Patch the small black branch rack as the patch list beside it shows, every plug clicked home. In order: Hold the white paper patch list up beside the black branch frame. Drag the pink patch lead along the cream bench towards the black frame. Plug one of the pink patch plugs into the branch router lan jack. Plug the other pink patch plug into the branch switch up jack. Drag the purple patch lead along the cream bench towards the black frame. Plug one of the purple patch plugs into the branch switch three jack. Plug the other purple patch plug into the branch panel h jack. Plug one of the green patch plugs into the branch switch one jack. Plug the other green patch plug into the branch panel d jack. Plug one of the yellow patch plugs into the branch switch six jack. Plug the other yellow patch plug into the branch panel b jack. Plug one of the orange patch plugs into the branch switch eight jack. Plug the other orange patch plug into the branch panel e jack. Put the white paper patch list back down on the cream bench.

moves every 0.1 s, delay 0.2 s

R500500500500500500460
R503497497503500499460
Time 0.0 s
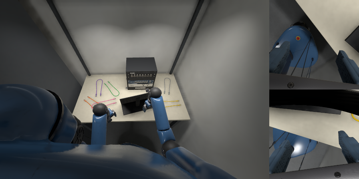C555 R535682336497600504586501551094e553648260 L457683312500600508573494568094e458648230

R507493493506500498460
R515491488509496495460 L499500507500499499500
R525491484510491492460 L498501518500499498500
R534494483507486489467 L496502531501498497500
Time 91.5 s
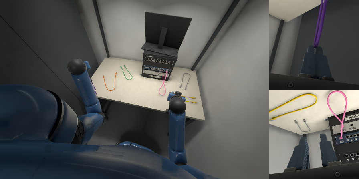C554 R579645347534561571410500543026e560653239 L414613384466561571410500456004e446645301

hold
hold
hold
hold
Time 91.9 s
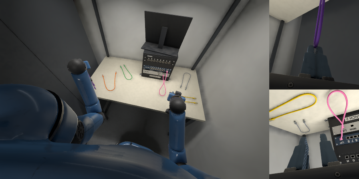C555 R579645346534562571410500543026e560653238 L414613383465562571410500456004e446644300

hold
hold
hold
hold
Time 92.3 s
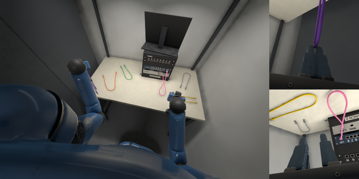C555 R579645346534562571410500543026e560653238 L414613384465562571410500456004e446644301

hold
hold
hold
hold
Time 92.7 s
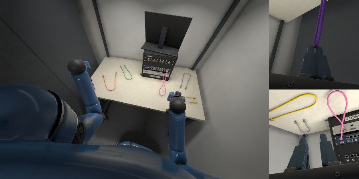C555 R579645346534562571410500543026e560653238 L414613384465562571410500456004e446645301

hold
hold
hold
hold
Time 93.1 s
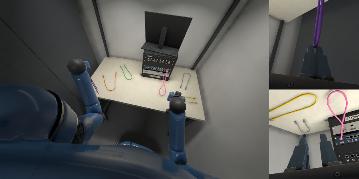C555 R579645346534562571410500543026e560653238 L414613384465562571410500456004e446644301

hold
hold
hold
hold
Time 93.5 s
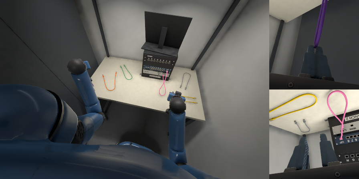C555 R579645346534562571410500543026e560653238 L414613384465562571410500456004e446644301

hold
hold
hold
hold
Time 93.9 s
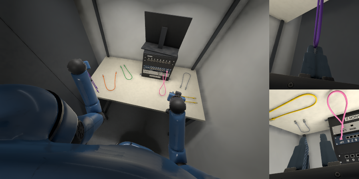C555 R579645346534562571410500543026e560653238 L414613384465562571410500456004e446644301

hold
hold
hold
hold
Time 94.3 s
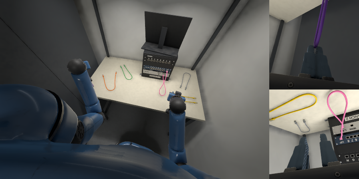C555 R579645346534562571410500543026e560653238 L414613384465562571410500456004e446644301

hold
hold
hold
hold
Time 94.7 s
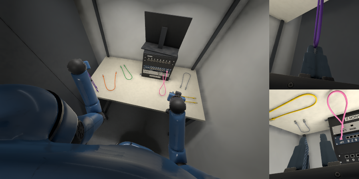C555 R579645346534562571410500543026e560653238 L414613384465562571410500456004e446644301

hold
hold
R500500500 L504500501500502500500
R500501500500499500500 L510500503500504500500
